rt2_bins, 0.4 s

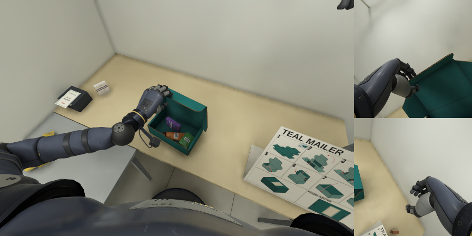R 470 -281 600, 5 1 -100, 98 21 5, 34, tips 15 22 125, 21 71 125, 4 71 125, -13 71 121, -28 73 109. L 482 92 263, 68 -33 -66, -59 28 -75, 25, tips 15 -28 125, 20 -68 126, 4 -68 126, -13 -68 122, -28 -66 109. Base. Head 7 58. Camera 119 9 720, 53 7 -85, 12 -99 0

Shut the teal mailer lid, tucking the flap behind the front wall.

0 128 128 128 128 128 128 165 128 128 128 128 128 128 128 128 128 128 128 128 128 128 128 118 133 144 140 153 128 143 128 128 128 128 130 129 128 128 128 128 131 128 128 126 128 128 128 128 128 128
